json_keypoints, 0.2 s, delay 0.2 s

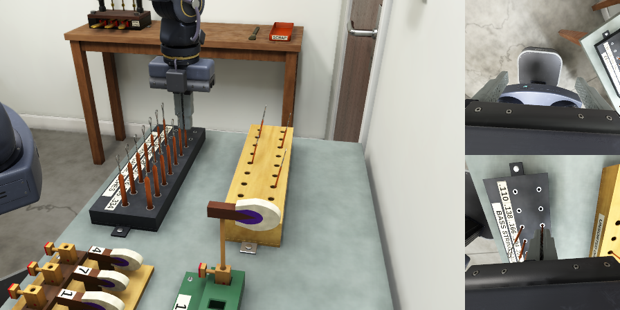R 399 -339 82, 0 0 -100, 65 -76 -1, 2. L 377 -5 286, 0 0 -100, 0 -100 0, 110. Camera 23 -953 417, 54 68 -50, 78 -63 0
{"right": {"points": [398.9, -339.3, 201.9, 391.4, -330.3, 82.0, 405.9, -347.2, 81.9]}, "left": {"points": [377.7, -4.9, 405.7, 377.4, -69.8, 285.6, 377.4, 60.2, 285.8]}}

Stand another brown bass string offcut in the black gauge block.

{"right": {"points": [398.8, -339.2, 190.2, 392.2, -331.1, 70.2, 405.4, -346.4, 70.2]}, "left": {"points": [377.8, -4.7, 405.7, 377.5, -69.7, 285.7, 377.4, 60.3, 285.7]}}
